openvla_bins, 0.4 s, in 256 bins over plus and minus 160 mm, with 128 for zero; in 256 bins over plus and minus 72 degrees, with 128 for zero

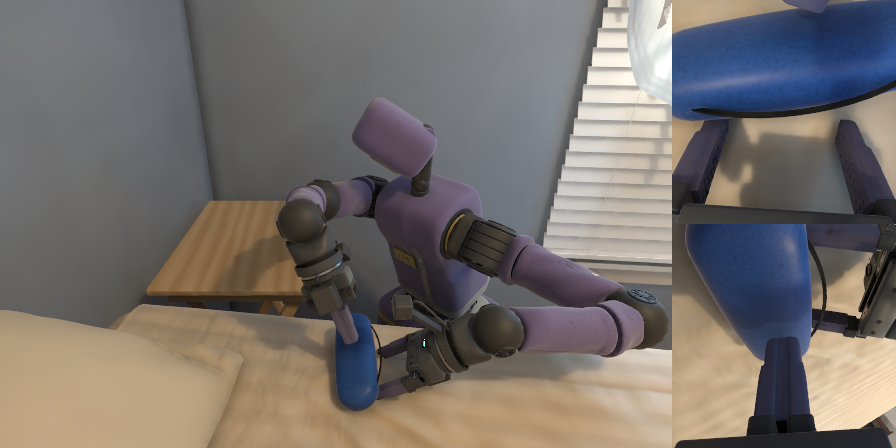R 19 159 573, 38 91 14, 91 -35 -22, 0. L 71 220 592, -78 46 43, 22 -44 87, 68. Camera 1172, 0 -89 -45

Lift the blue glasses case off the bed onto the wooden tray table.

132 122 139 124 120 146 228 153 113 119 123 137 109 255
